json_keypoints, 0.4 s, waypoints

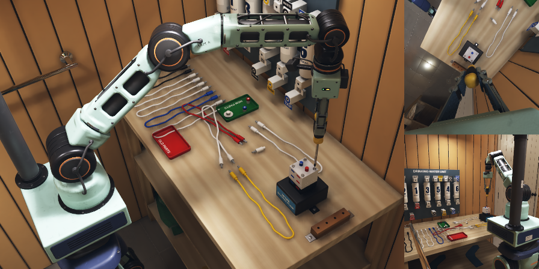R 617 -221 1168, 0 1 -100, 63 78 0, 28. Base. Camera -28 -877 2037, 30 64 -70, 86 -50 -9
{"arm": {"points": [616.9, -221.3, 1288.0, 601.5, -239.3, 1167.9, 631.9, -201.8, 1168.1]}, "base": [0.0, 0.0, 0.000]}

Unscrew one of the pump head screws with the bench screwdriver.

{"arm": {"points": [616.5, -220.0, 1287.9, 606.8, -219.1, 1167.9, 626.8, -219.5, 1168.0]}, "base": [0.2, -0.1, 0.000]}
